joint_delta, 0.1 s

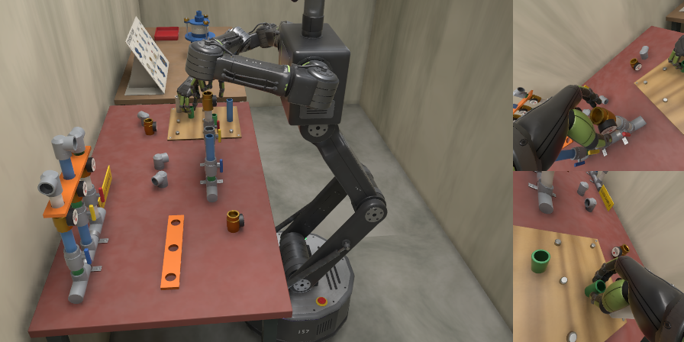R joints 18 74 -35 89 106 -49 -56, 425 -409 830, 0 1 -100, 65 76 1, 17, tips 16 32 123, 24 64 125, 6 65 124, -10 40 63, -22 39 57. L joints 103 -2 -91 114 68 -99 114, 342 -104 1040, -1 1 -100, -100 2 1, 64, tips 14 -8 124, 24 -86 126, 7 -87 126, -10 -40 61, -22 -40 55. Torso joints 440. Base. Camera 331 1327 1702, -9 -82 -57, -100 10 2

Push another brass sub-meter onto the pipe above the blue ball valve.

R508518506518504490517485t504532486i497482494m499482493r500500498l501501498 L568524527501564525458501t501498500i500499500m499500500r500500505l501501504 T501 B500500500
